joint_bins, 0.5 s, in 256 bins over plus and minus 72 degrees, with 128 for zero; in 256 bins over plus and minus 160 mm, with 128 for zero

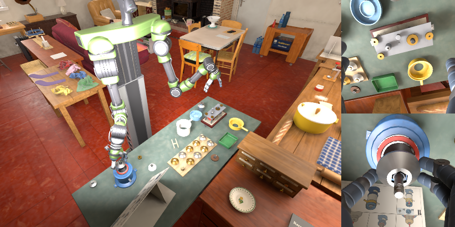R joints 28 -11 128 -24 -86 -145, 362 -421 932, 0 1 -100, -37 93 1, 51, tips 0 -34 146, 12 35 147, -12 33 147. L joints 35 9 133 -23 -106 -158, 385 480 1067, 0 0 -100, 34 94 0, 126, tips 0 75 145, 12 -74 147, -12 -74 147. Torso joints 666. Base. Camera 1036 -610 1875, -55 51 -66, 70 71 -3

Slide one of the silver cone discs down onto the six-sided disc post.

129 128 129 129 128 129 73 128 128 128 128 128 128 128 128 128 128 128 128 128 128 128 255 128 128 128 128 128 128 128 128 128 128 128 128 128
